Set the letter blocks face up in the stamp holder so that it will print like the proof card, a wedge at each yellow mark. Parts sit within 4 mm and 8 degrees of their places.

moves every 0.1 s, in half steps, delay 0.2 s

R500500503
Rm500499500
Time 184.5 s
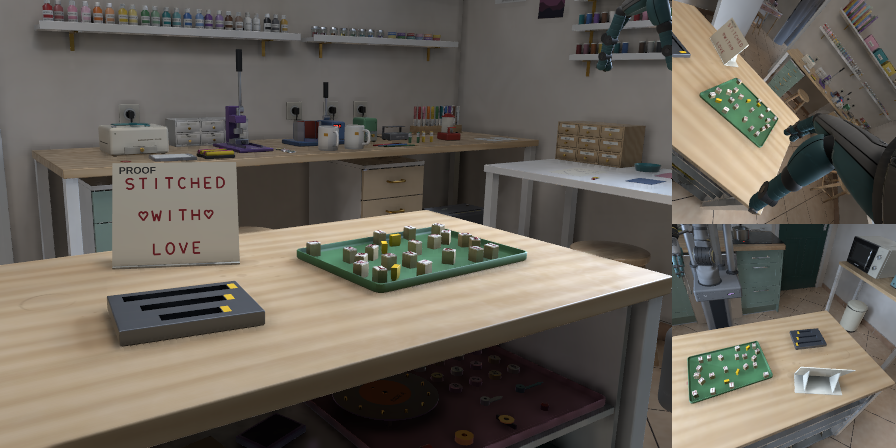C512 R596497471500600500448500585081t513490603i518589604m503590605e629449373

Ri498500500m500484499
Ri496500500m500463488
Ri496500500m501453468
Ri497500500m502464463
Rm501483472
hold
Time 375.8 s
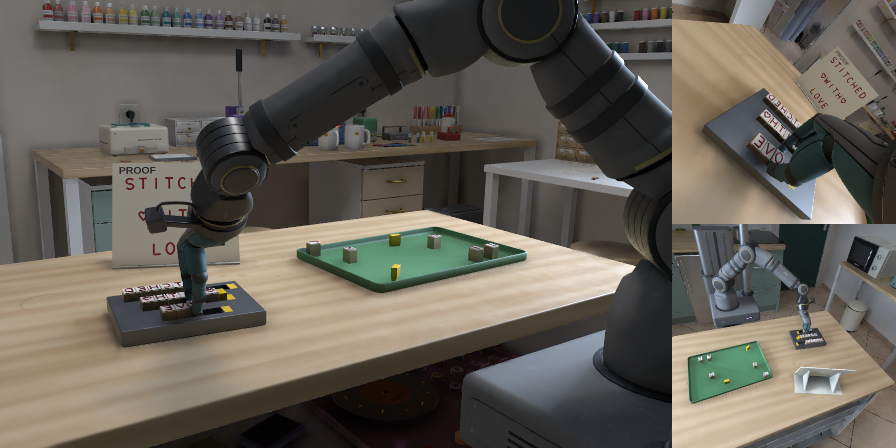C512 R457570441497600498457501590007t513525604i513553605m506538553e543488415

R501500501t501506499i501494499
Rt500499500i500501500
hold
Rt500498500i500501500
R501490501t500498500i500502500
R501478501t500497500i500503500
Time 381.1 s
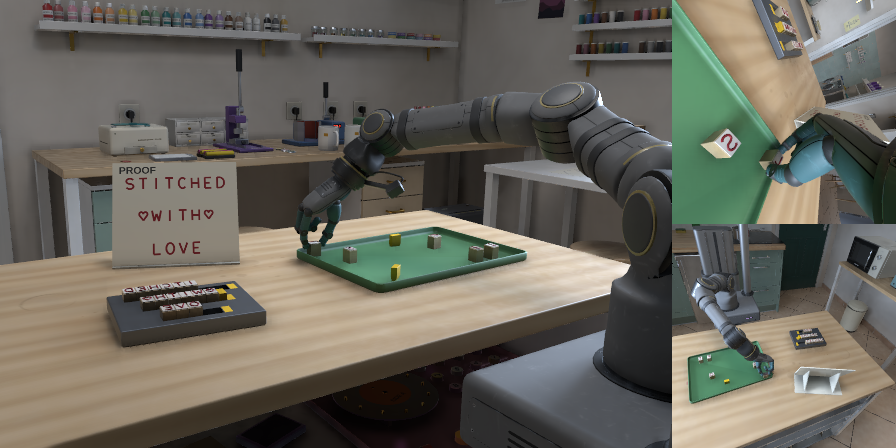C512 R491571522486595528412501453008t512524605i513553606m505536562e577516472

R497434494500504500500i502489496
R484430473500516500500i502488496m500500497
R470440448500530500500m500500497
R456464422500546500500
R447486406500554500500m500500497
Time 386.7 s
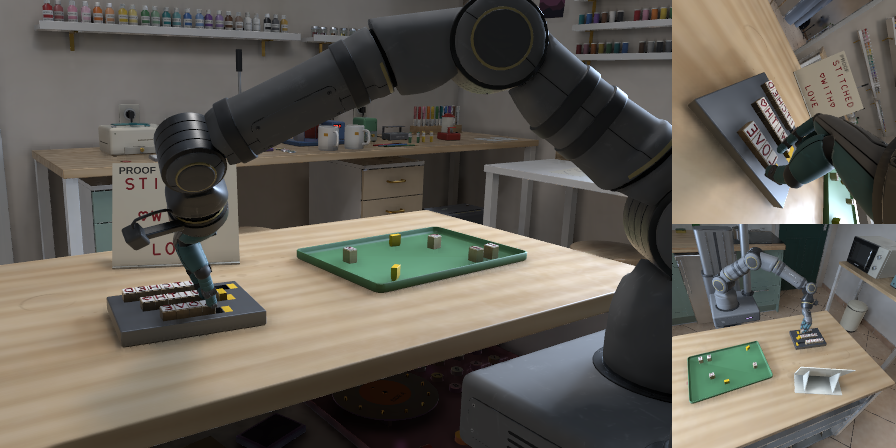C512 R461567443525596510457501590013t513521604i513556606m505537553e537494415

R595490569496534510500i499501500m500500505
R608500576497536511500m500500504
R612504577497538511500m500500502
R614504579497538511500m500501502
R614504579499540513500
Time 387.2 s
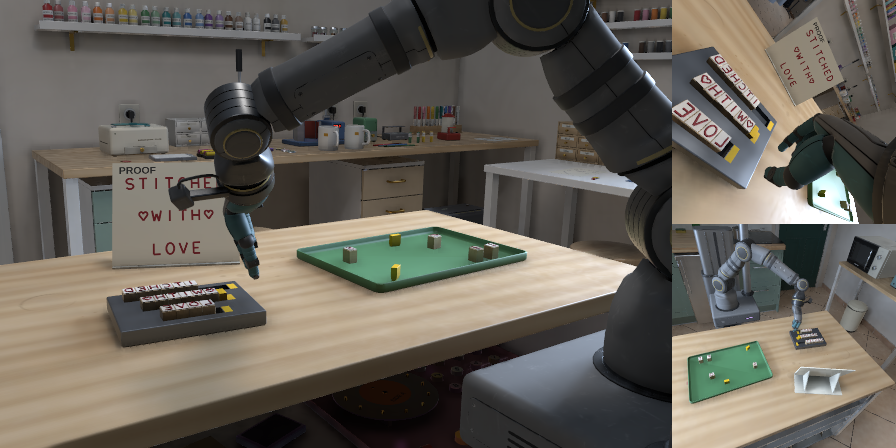C512 R475561453520598504475501597015t513520604i513559606m505536561e548484417

R615504577499540513500
R615504577499540513500
R615504577500540511500
R612504577501538513500
R611504576503538511500
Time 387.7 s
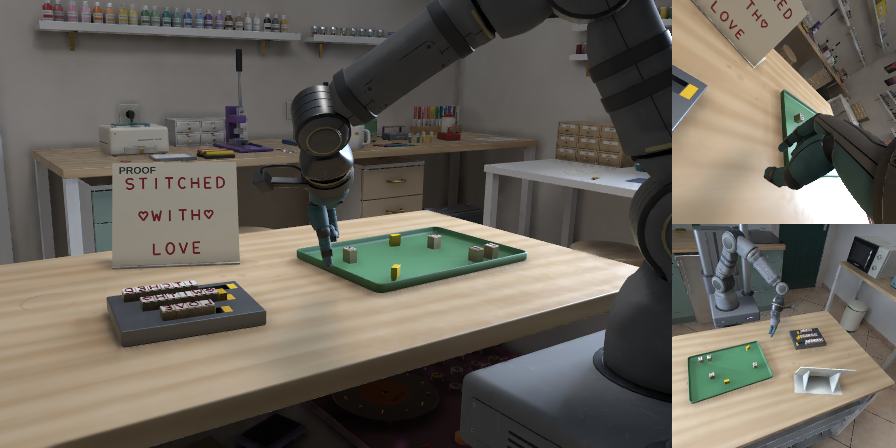C512 R500562469510599499504501600016t513519604i513559606m505537563e561477419

R597502565503532511500
R577502550503526508500
R553502535501518504500
R533500524501512501500
R520500514
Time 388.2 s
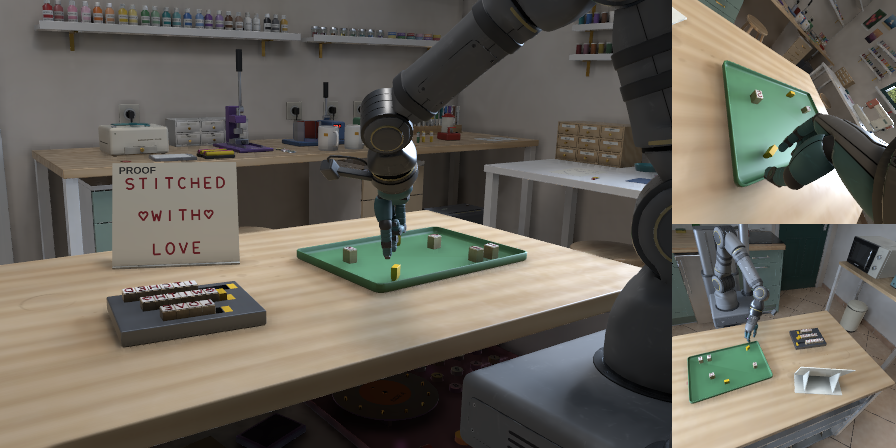C512 R521563484501600499529501596016t513519604i513559606m505537563e569474420

R510500507501504501500
R504500504
hold
hold
hold
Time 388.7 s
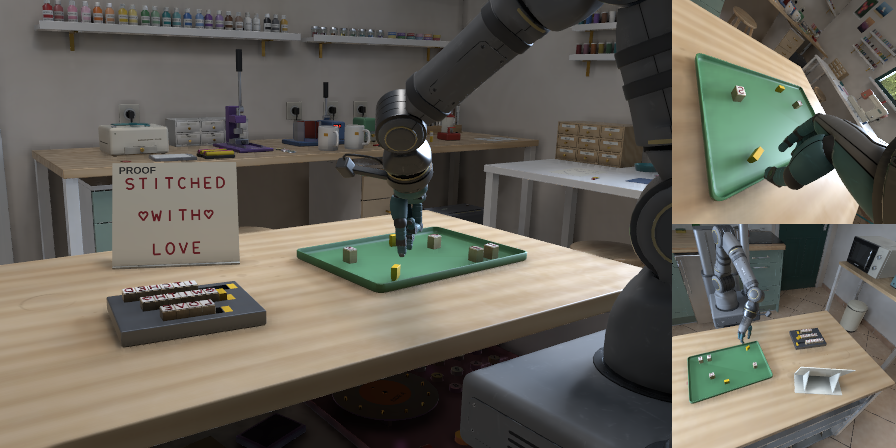C512 R526563487499600500535501594016t513519604i513559606m505537563e570473420

R494506506
R489514511
R485524516
R486530517
R490532513
R496530507
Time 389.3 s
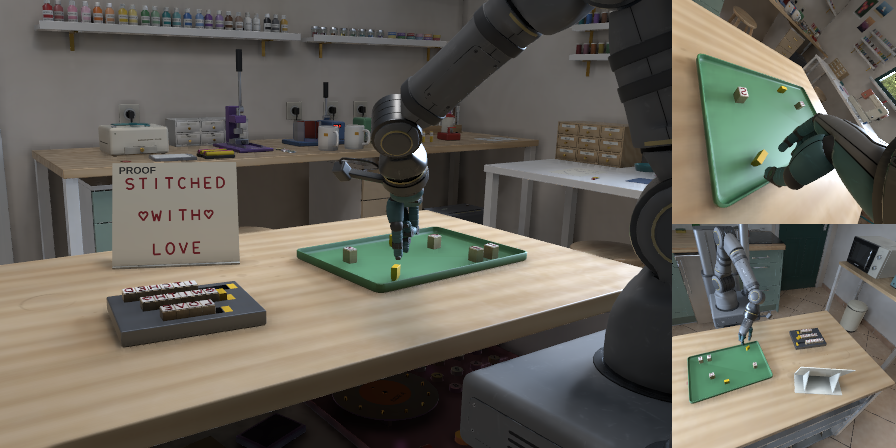C512 R524565489500600500535501594016t513519604i513559606m505537563e568474422

R499522501
R499516501
hold
R501504501
hold
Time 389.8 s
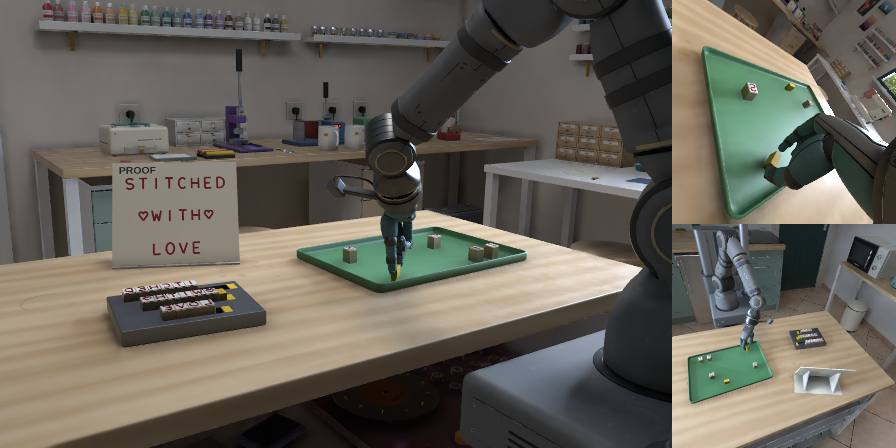C512 R523571490499600500535501594016t513519604i513559606m505537563e564476424

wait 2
Rt500503500i500496500
R501502501t500505500i500494500
Ri500494500
Rt500504500i501493500
Rt500504500i501493500
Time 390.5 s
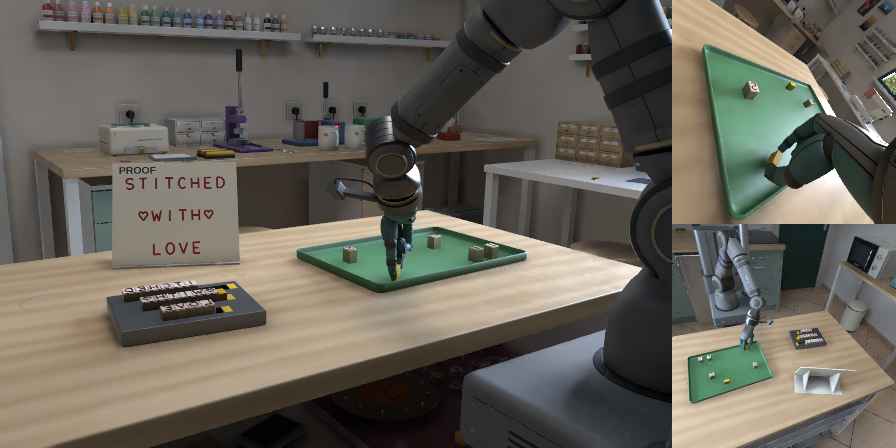C512 R523572490499600500535501594012t513522604i513557606m505537563e563476424

R500498500t500502499i501496498
R500490500t500508498i501492497m500500498
R500476500t501513496i502488495m500500497
R500454500t502514496i502488496
R496438499500498500500t502514496i502487496m500500497
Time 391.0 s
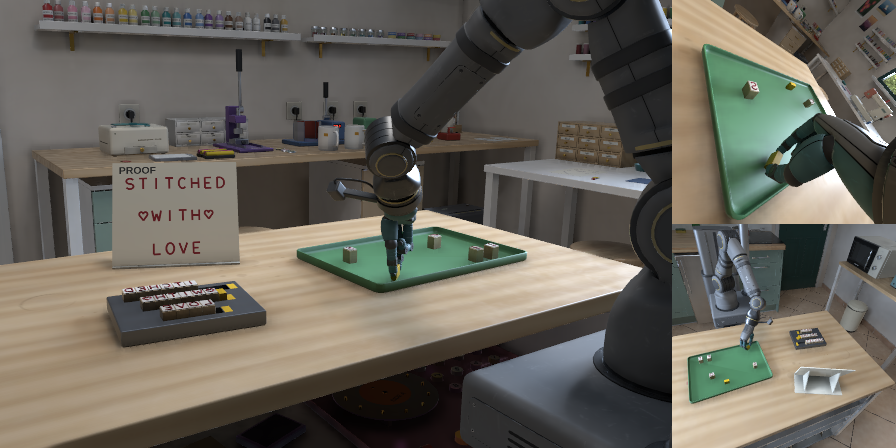C512 R523571490499600500535501594009t513523604i513552605m505537562e564476424

R473432482500490500500m500500497
R449440461500480500500
R425464440499470499500m500500497
R410486428499462499500
R401502421500460500500
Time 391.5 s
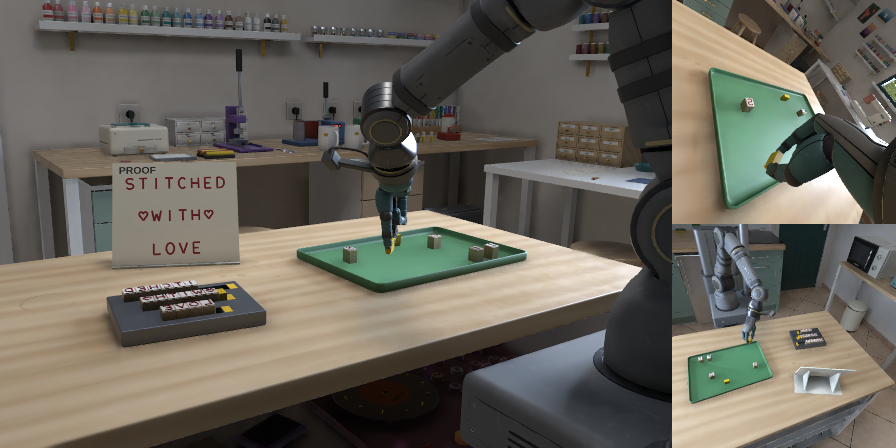C512 R519560487499600500530500595007t513524604i513551605m506537558e569474421

R398508419500458500500m500500498
R398510419499458501500
R398510421499458501500
R398510421499458501500m500500498
R399508420500458500500
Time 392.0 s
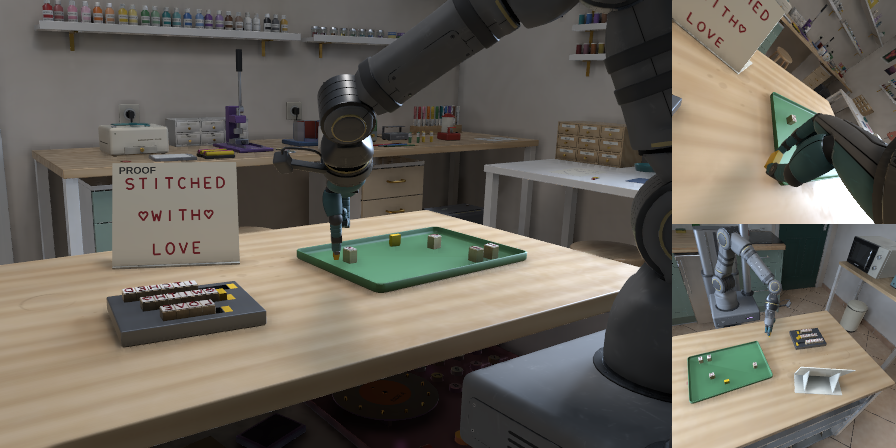C512 R498559470500600500501500600007t513524604i513551605m506537555e565475418

R399508420500460500500
R402508423499460501500
R415506433499466501500
R432504447499472501500
R455502463499482501500
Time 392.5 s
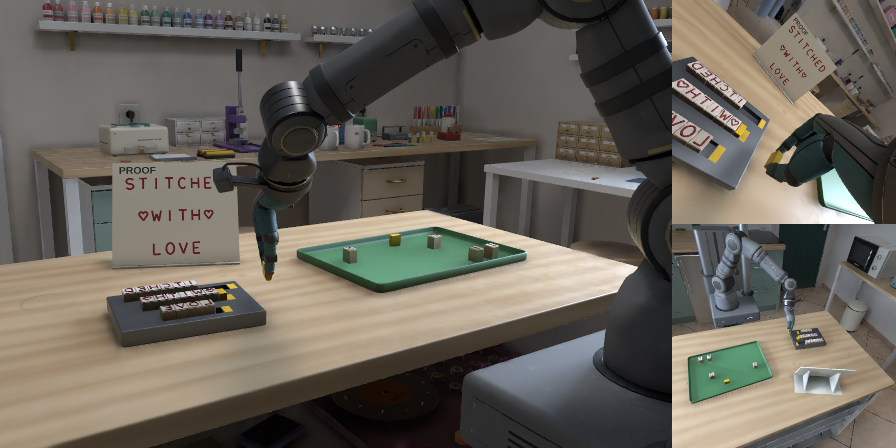C512 R476561453501600499471501596007t513524604i513551605m506537553e555479417

R472502478499488501500
R486502489
R491500494501496501500
hold
hold
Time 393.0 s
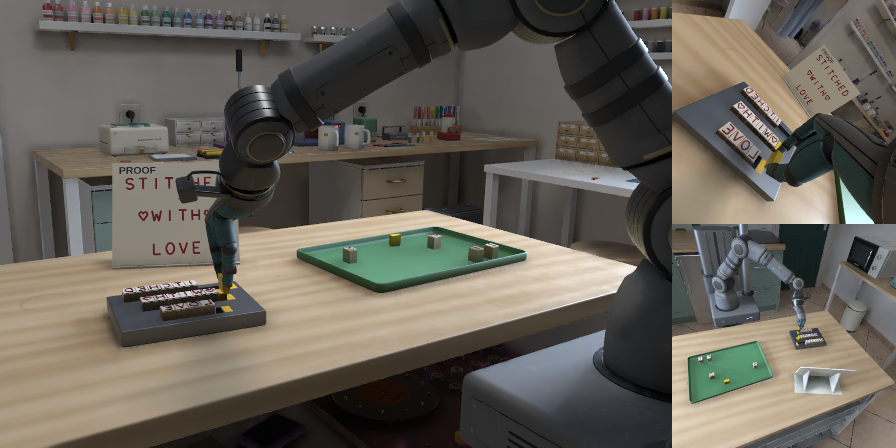C512 R465562445501600499457501590007t513524604i513551605m506537553e550482417

hold
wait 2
R503498503
R504498504
hold
hold
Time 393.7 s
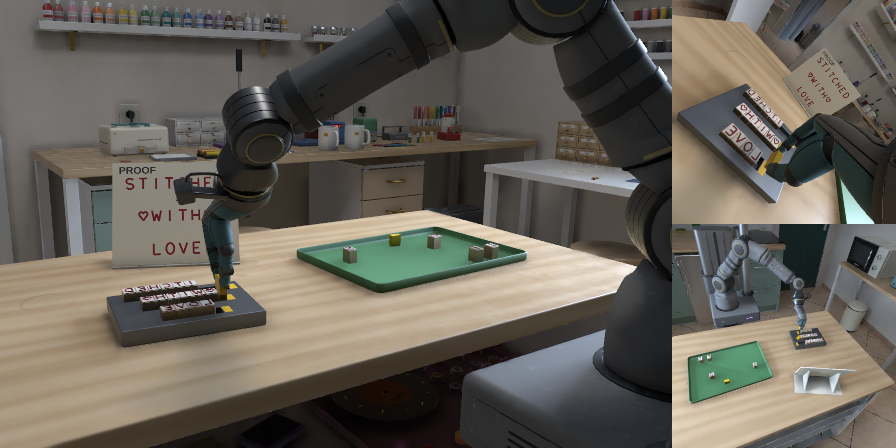C512 R465562444500600500457500590007t513524604i513551605m506537553e550482417

hold
R500500500504500504500
R499502499511500508500
R499510496517500511500
R497516494518500513500
R497522497513500510500
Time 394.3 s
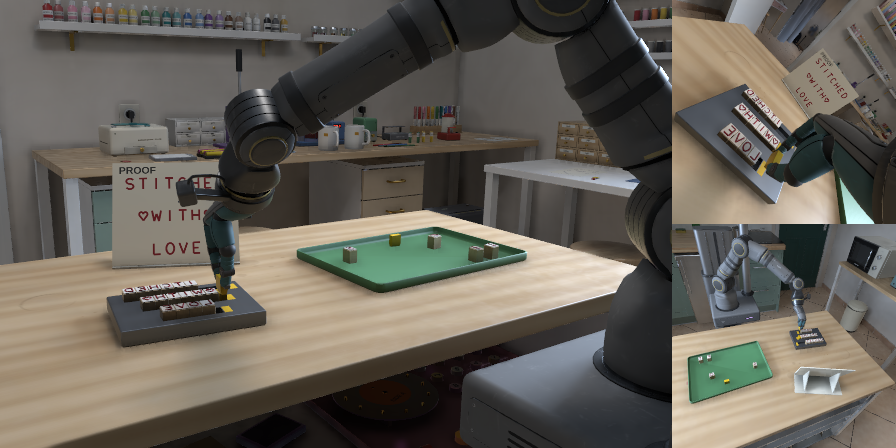C512 R465562445498600502457497590007t513524604i513551605m506537553e550482416

R499520499
R500516500
R501510501
R501506501
hold
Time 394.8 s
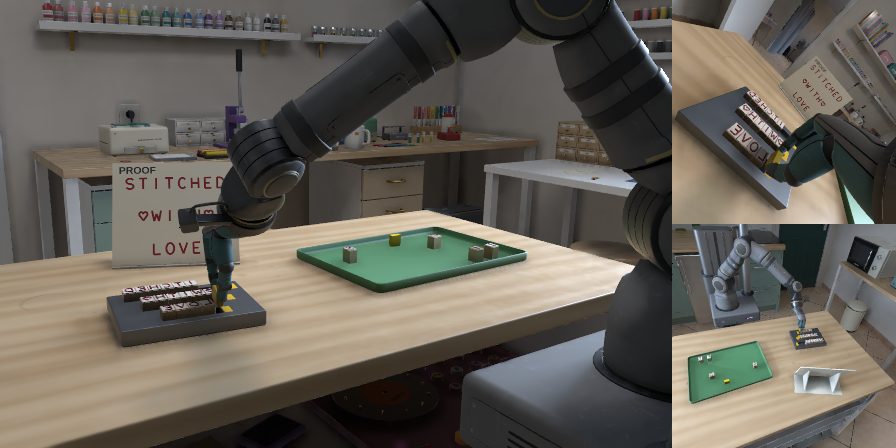C512 R464566444492599511457487589007t513524604i513551605m506537553e549483413

hold
hold
R501500501
R501502501501502501500
R500506500503502500500
R501506499
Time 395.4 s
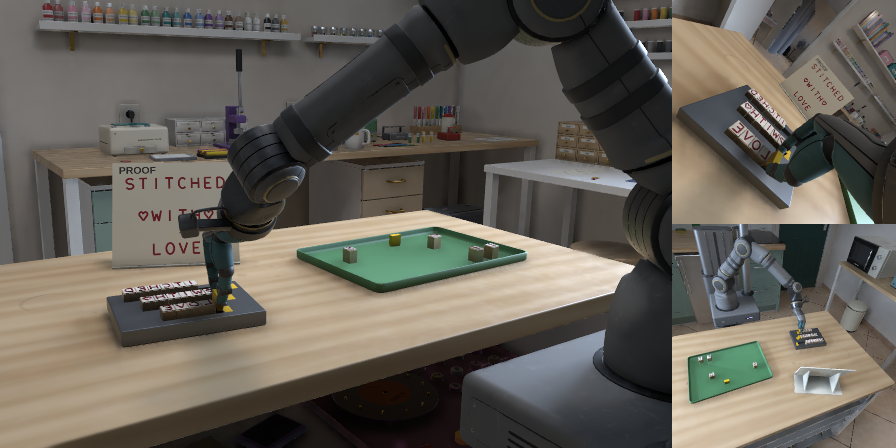C512 R464567444492599511457487589007t513524604i513551605m506537553e548483413

R503502497
R504502499499500499500
R503504500494500497500
R500506503491500494500
R497508506489500492500
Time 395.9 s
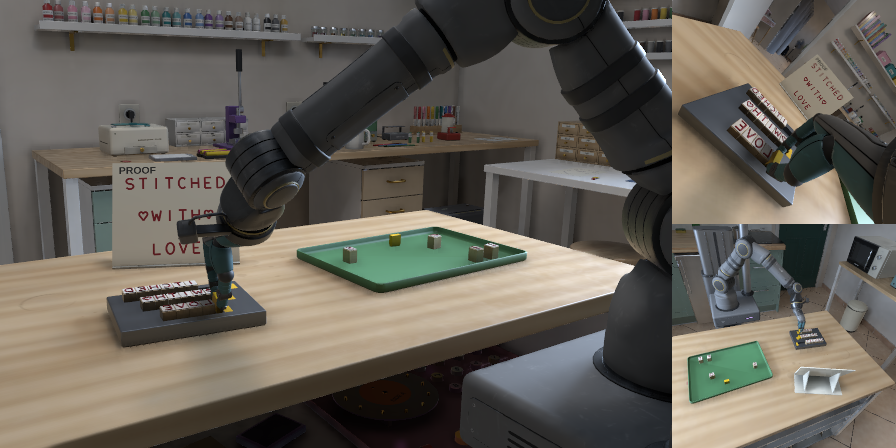C512 R464568443493599512458486590007t513525604i513552606m506537553e548483413

R497506506489500492500
R497504506489500492500
hold
hold
hold
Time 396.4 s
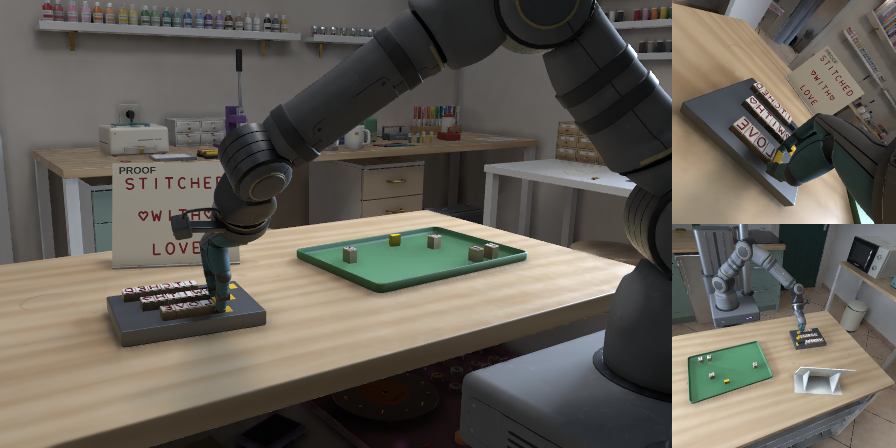C512 R464569444499600504457496590007t513525604i513552606m506537553e546485415

hold
R501500501t501507498i501493498
Rt501500500i500499500
Rt500499500i500501500
Rt500499500i500502500
R501490501t500498500i500502500
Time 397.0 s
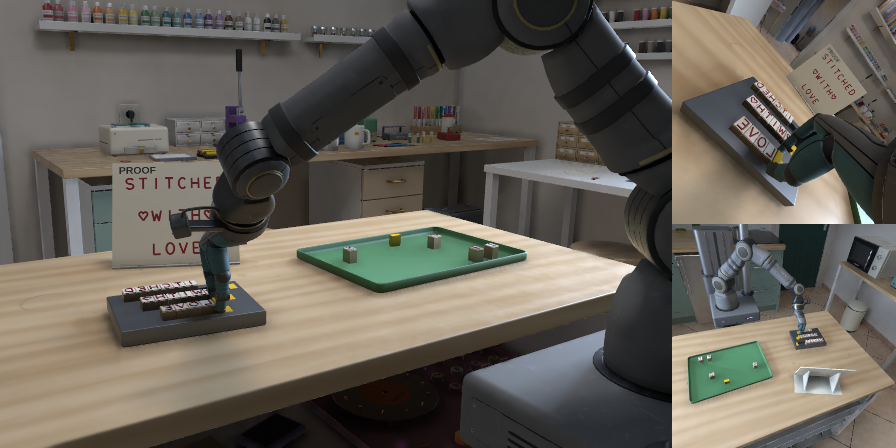C512 R464570444499600503457497590008t514524604i513553606m506537553e546485416

R503478503t500497500i500502500
R507458507500502500500t500495500i500506500m500499503
R517444514500506500500i500505499m500500505
R544454532500516500500t499498500m500500505
R572472552499528499500m500500505
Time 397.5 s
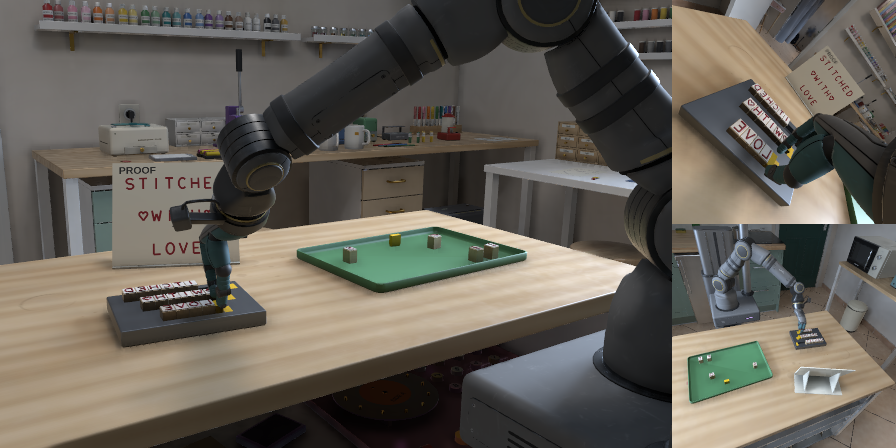C512 R464567444499600503457497590013t513521604i513556606m506537553e548484416

R595490569499536499500m500500505
R607498577499540499500
R612502580499542499500
R612502580499544499500
R612502580500544500500
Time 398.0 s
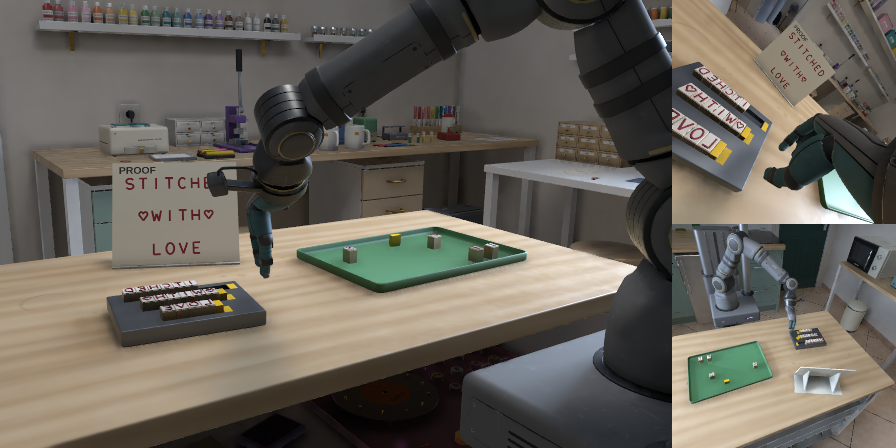C512 R479561455500600503476497597017t513519604i513560605m506537561e557478416

R612502580500544500500
R612504580499542501500
R614504581497544500500
R614504581499544499500
R612502580499544499500
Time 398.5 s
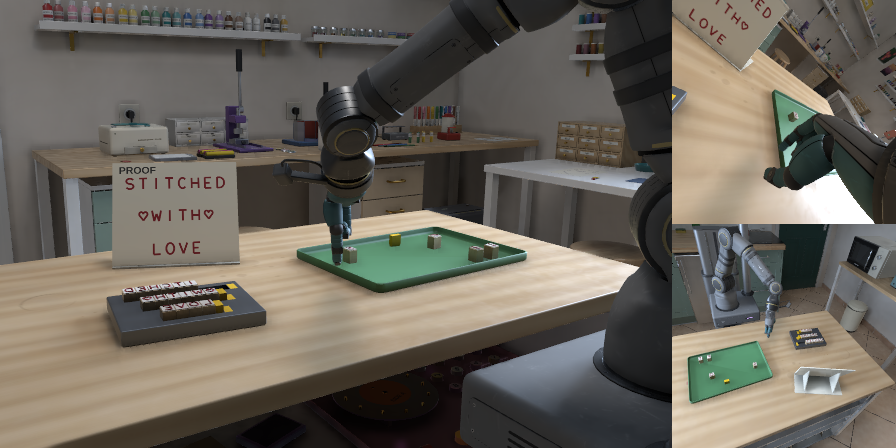C512 R503561472500600502508498600017t513519604i513560605m506537562e565474418

R612502580500542500500
R612502580500542500500
R612502580500542500500
R612504580499542499500
R612502580499542501500
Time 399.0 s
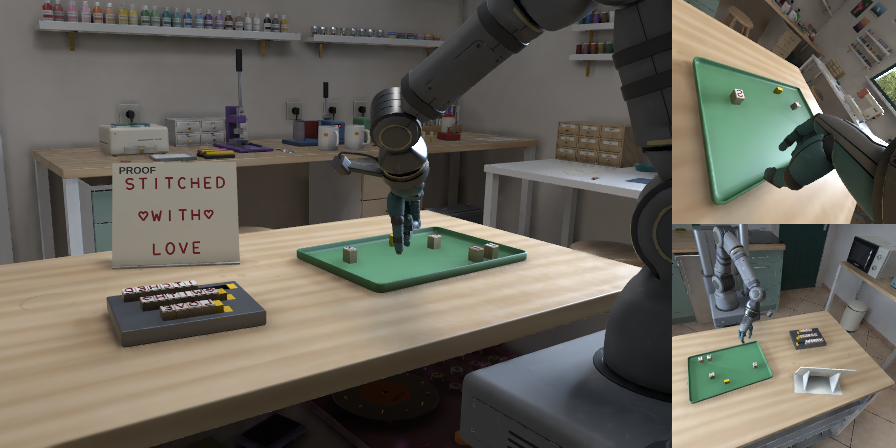C512 R527562489500600501540499592017t513519604i513560605m506537562e570474421

R612504580499544501500
R612502580500544500500
R609504577500542500500
R594502567500536500500
R577502553500528500500
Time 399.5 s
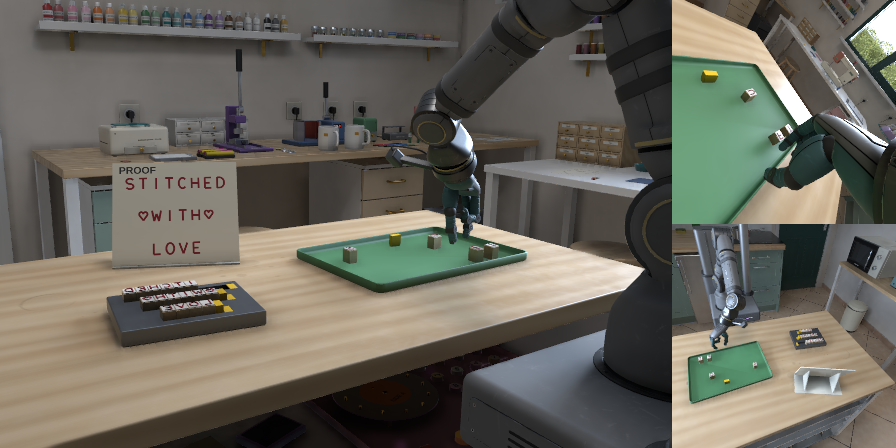C512 R552563506500600499567501574017t513519604i513560605m506537562e570475427

R551500536500518500500
R533500524500512500500
R517500514
R510500507
R504500504
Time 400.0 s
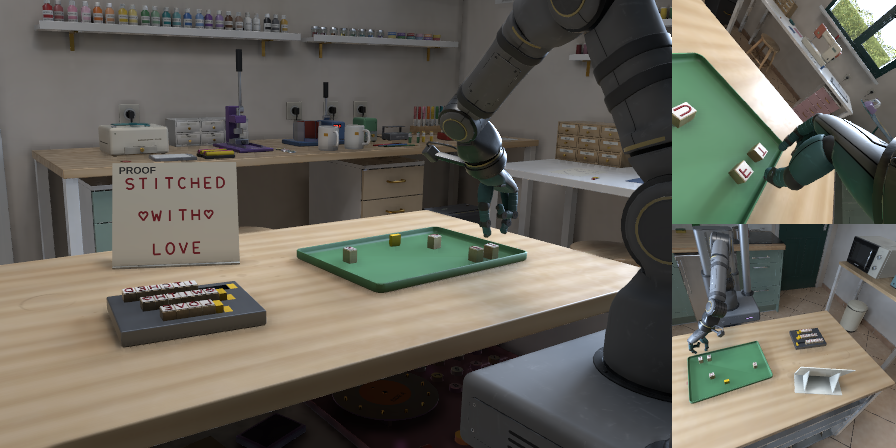C512 R567563517499600499580501559017t513519604i513560605m506537562e568478434

hold
hold
hold
R501500501500502500500
hold
R497504509
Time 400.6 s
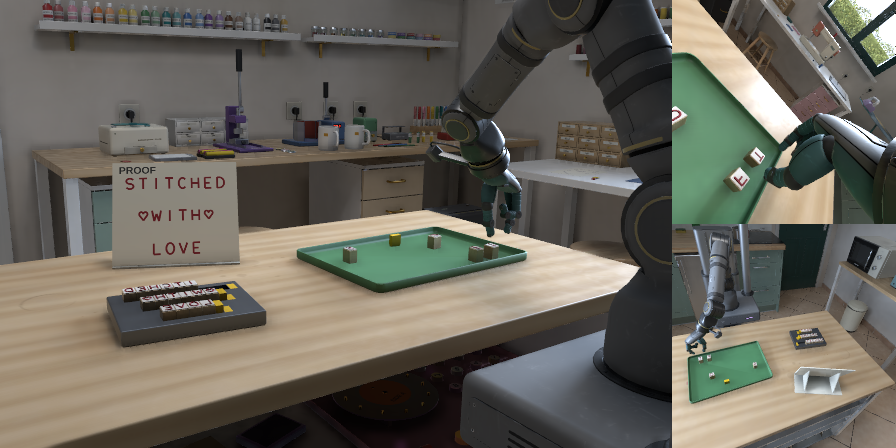C512 R568563518499600499581501558017t513519604i513560605m506537562e568478435

R493510516
R490520518
R492528517500498500500
R494530511
R497528506
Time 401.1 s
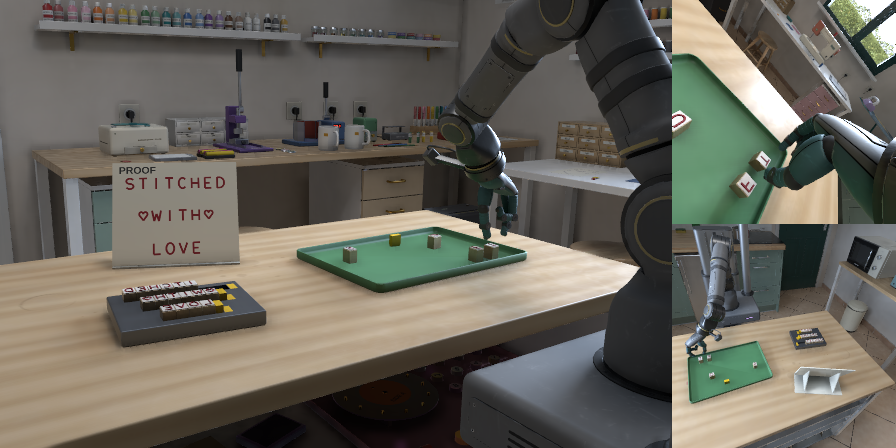C512 R567566521499600499582501558017t513519604i513560605m506537562e566480437

R500522503
R500514500
hold
hold
hold
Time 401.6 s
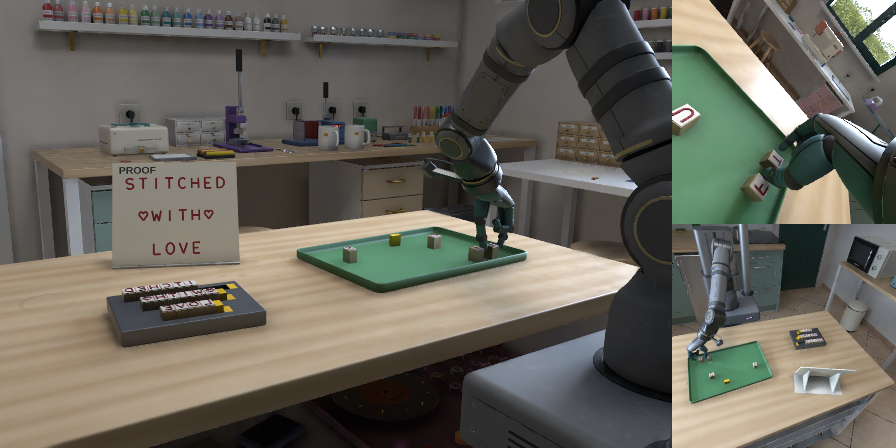C512 R567571522499600499581501558017t513519604i513560605m506537562e564482440

hold
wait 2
R500500500
hold
hold
R500502500t500505500i500496500
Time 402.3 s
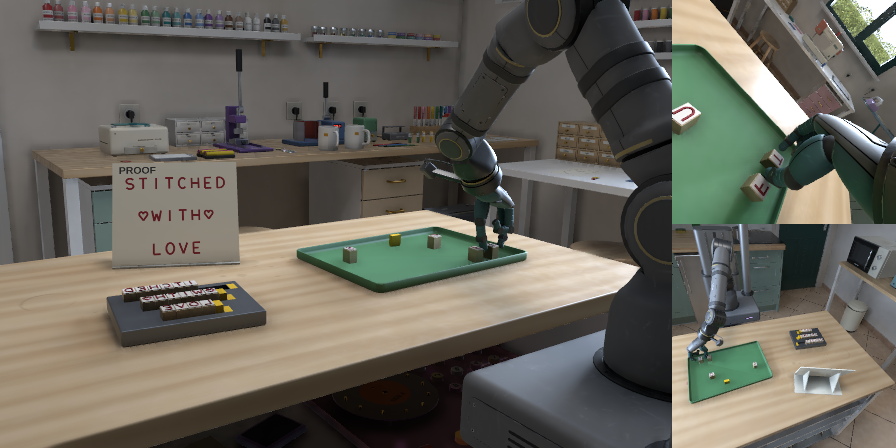C512 R567571521499600499581501558017t513519604i513560605m506537562e564482440

hold
hold
Rt500504500i500496500
Rt500504500i500496500
hold
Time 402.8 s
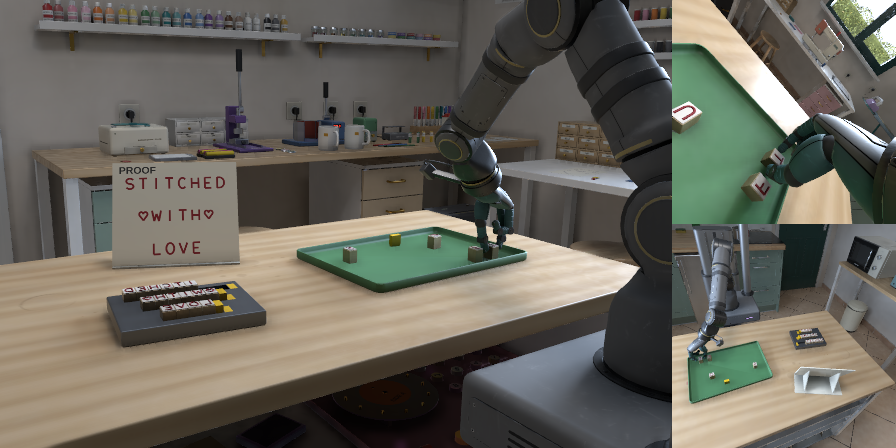C512 R566571521499600499581501558011t513523604i513557605m506537562e564482440

R500488500t500504500i500496500
R500474500t500504500i500496500
R500450503t500501500i500499500
R500432503500492500500t501505498i501495498
R499432504500470500500t501510496i502490496m500500497
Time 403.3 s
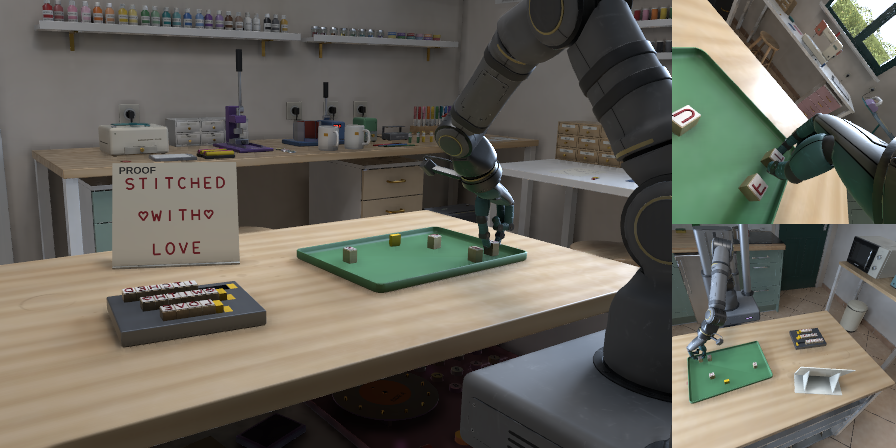C512 R566569521499600499581501558005t513527605i513553606m506537562e565482439

R499446504500444500500t501513496i502488496
R499472507500420500500t501512496
R497492509500406500500t501512496m500500497
R496504510500398500500
R494508509500396500500i502488496m500500497
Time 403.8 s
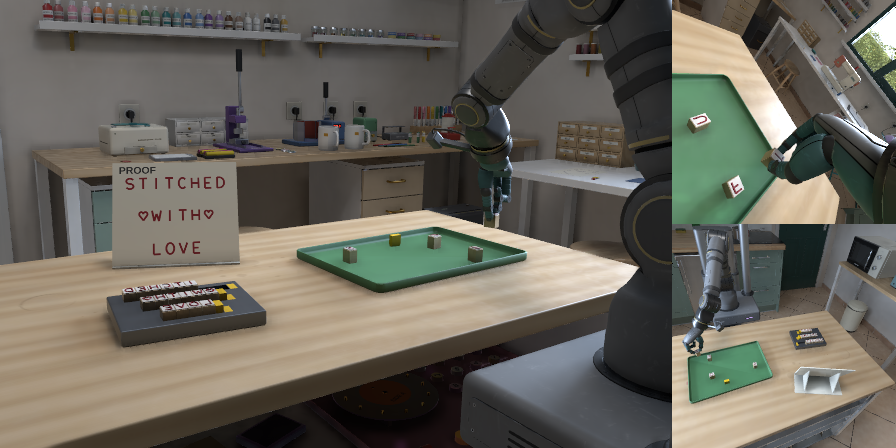C512 R566558522499600499556501583003t513528604i513552605m506537559e572476433

R497508509501402501500
R499508510501410501500m500500498
R499506510501414501500
R497508509500412500500m500500498
R496506510501406501500
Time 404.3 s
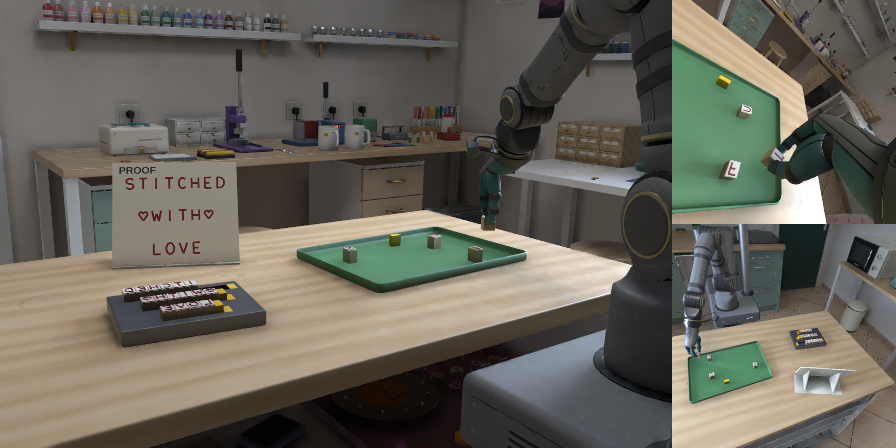C512 R565560524500600498487502599003t513529604i513552605m506537555e582474431

R494506511500400503500e577530553
R494510511501404504500m500501498
R494518509501420504500
R497528506500444503500
R497530503499468501500
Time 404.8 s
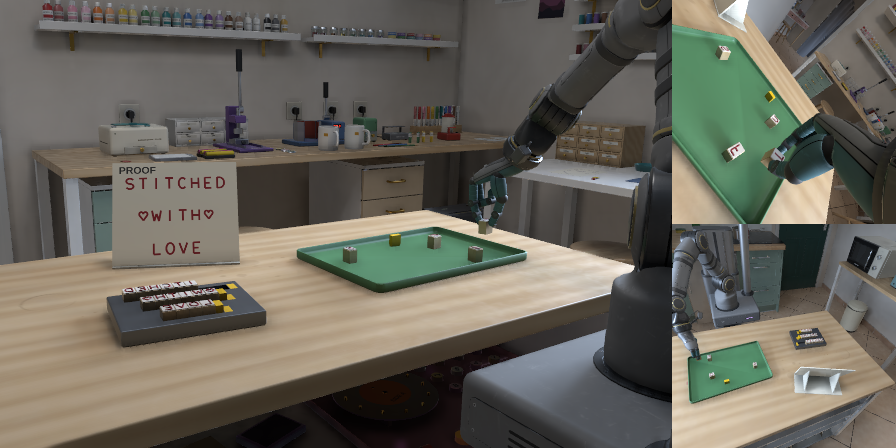C512 R564562526501600499427502568004t513529604i513552605m506538553e596479440

R499528501
R500520500
R500512500
hold
hold
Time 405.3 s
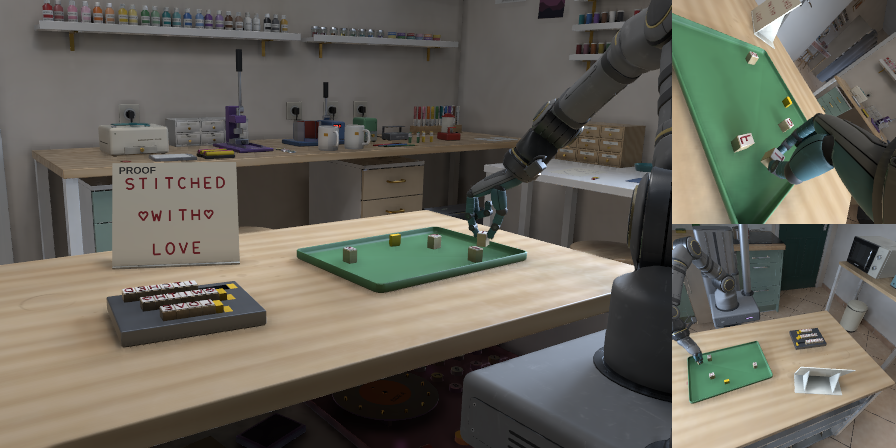C512 R564567526501600499415501553004t513529604i513552605m506538552e601484447

hold
R500506500
R500512500
R500516500
R501516501
R501512501
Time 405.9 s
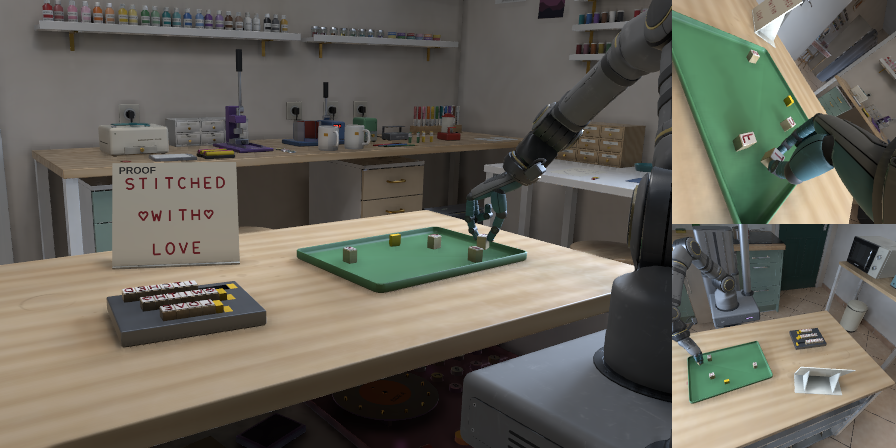C512 R564569526501600499415501553004t513529604i513552605m506538552e601485448

R500508500
hold
R499502501
hold
hold
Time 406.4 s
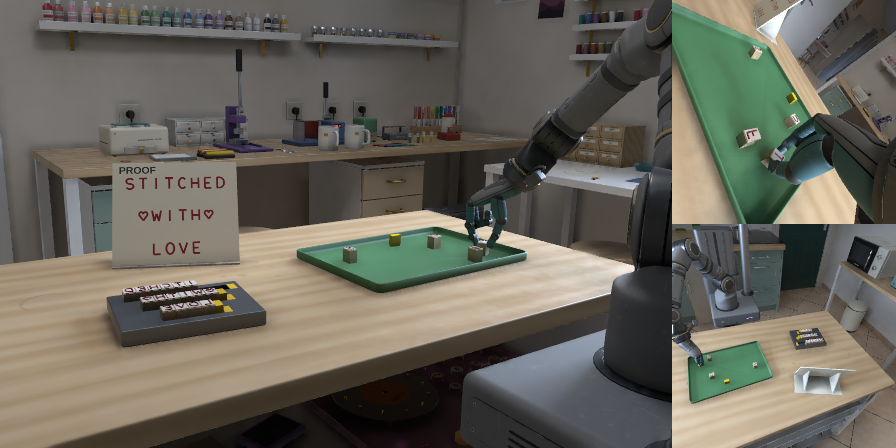C512 R564571526501600499415501553004t513529604i513552605m506538552e602485449

R500500500
Rt501508497i501491497
Rt500503499i500497499
Rt500499500i500501500
Rt500499500
Rt500498500i500502500
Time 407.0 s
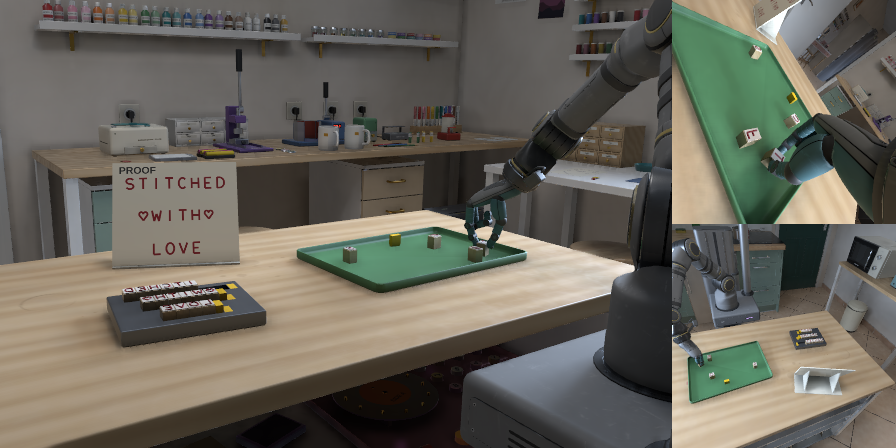C512 R564571526501600499415501553005t513528604i513552605m506538552e602486449

Rt500498500i500502500
Rt500494500i500506500m500500502
Rt500494500i500505500m500499505
hold
Rm499500505
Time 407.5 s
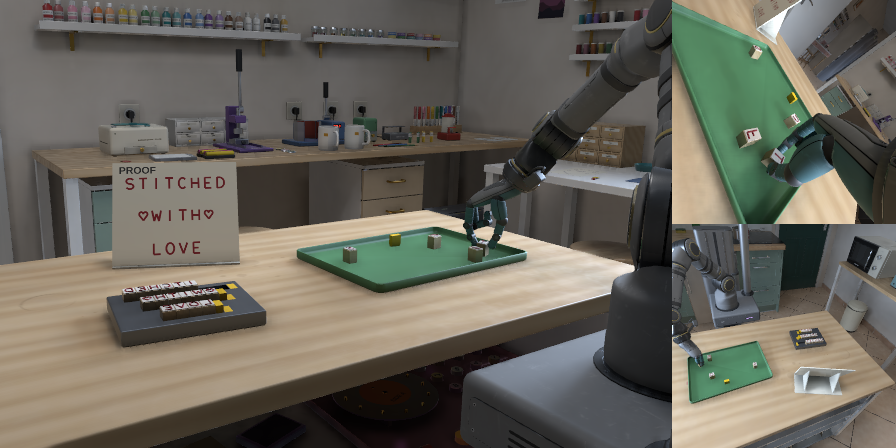C512 R564571526501600499415501553010t513525604i513556605m506538553e602486449

R500498500m499500505
R500490500
R500478500t500499500m500499503
R500460500500506500500m500500501
R500450500500516500500m500500501
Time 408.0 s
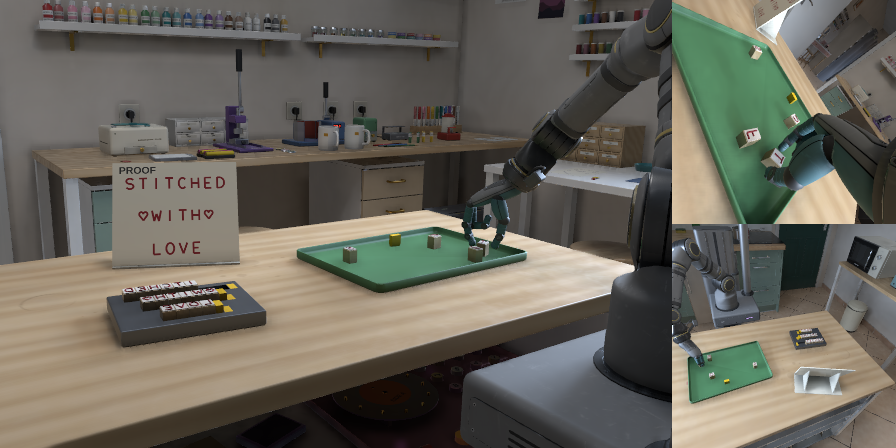C512 R564571526501600499415501553016t513520604i513559605m505537560e602485449

R501460499500538500500m500500501
R504478496500560500500
R504492493500576500500
R506498494501584499500
R506500494501586499500
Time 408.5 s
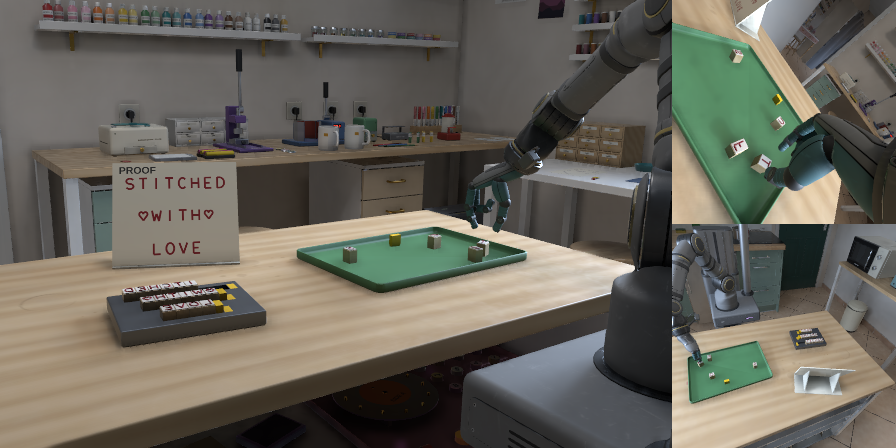C512 R564563526500600499427501568016t513519604i513560605m505536562e598480443

R506500494500586500500
R503500494500584500500
R503500494500582500500
R504498496501584499500
R507498496501586499500
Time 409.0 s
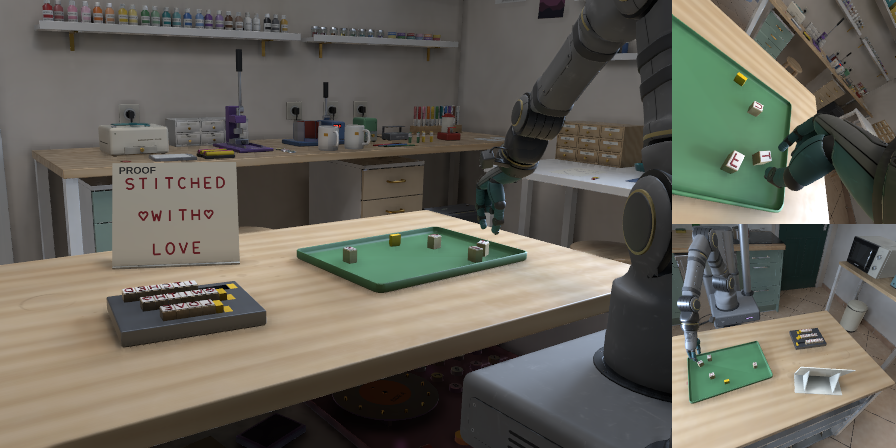C512 R566564524500600498481502598016t513519604i513560605m505536562e584475434

R507496499503580497500
R507498499503566497500
R504498499503548497500
R503500500501532499500
R501500499500520500500
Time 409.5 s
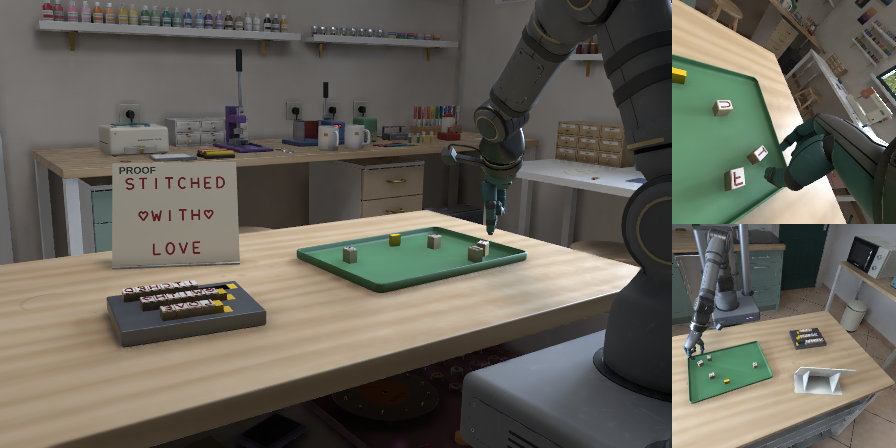C512 R566563523499600499538501592016t513519604i513560605m505536562e570476432

hold
hold
R501502501499502499500
hold
hold
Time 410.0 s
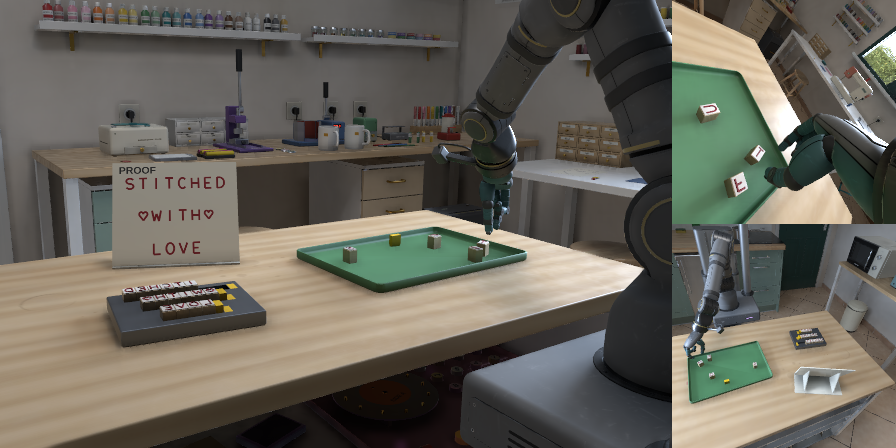C512 R567563523499600500552501585016t513519604i513560605m505536562e567477432

hold
R496504507
R489510514500498500500
R485518518500496500500
R485526518
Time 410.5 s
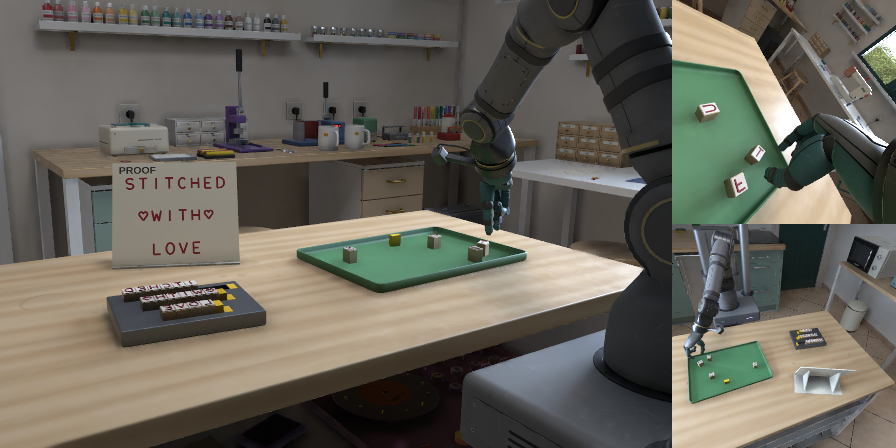C512 R567564523500600499553501585016t513519604i513560605m505536562e567478433

R489530511
R494528506
R499522501
R501516501
hold
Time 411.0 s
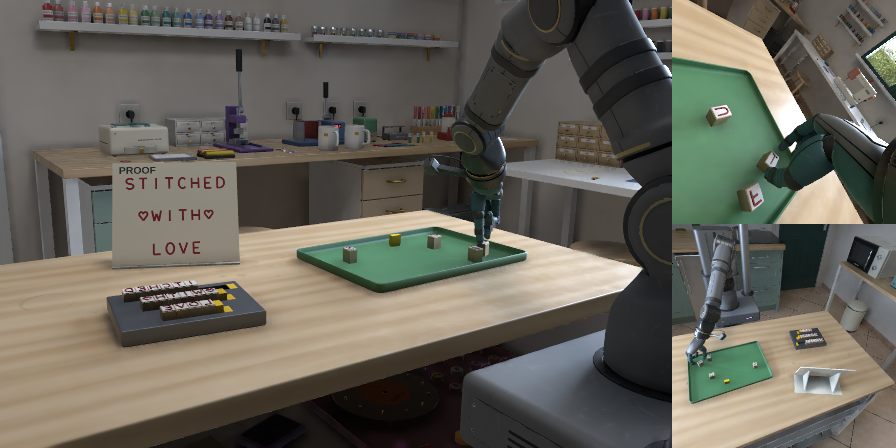C512 R564569526500600499551501586016t513519604i513560605m505536562e563481436

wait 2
R500500500t500501500i499498500
R500502500t500504500i499496500
Ri500496500
Ri500496500
Rt500503500i500495500
